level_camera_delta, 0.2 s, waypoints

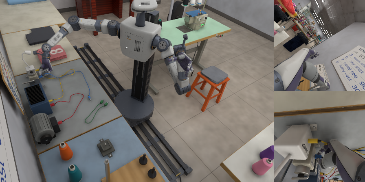R -672 1001 1103, -12 13 -98, 20 97 10, 0, tips 12 39 123, 16 60 125, 7 45 63, -10 43 56, -22 41 51. L 267 584 787, -66 -13 -74, -74 -1 67, 96, tips 15 12 123, 21 -106 124, 4 -106 125, -13 -107 122, -28 -104 102. Base. Camera 1851, 6 71 70, 100 -8 0

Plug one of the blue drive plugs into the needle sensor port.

R489495491499501501500t508535481i508461478m500500500r500500500l500500500 L499500499 B500500500
